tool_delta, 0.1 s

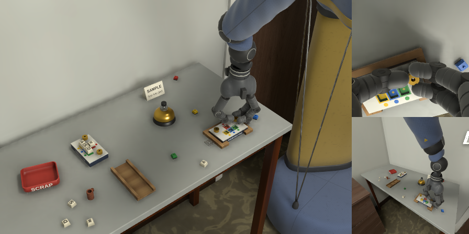R 185 896 1063, 0 100 1, 97 0 26, 1, tips 0 -13 158, 15 7 159, -15 13 160. Camera 919, 0 64 77, 100 0 0

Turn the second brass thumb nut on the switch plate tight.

R499500500500500549499t500503498i500498499m500495498
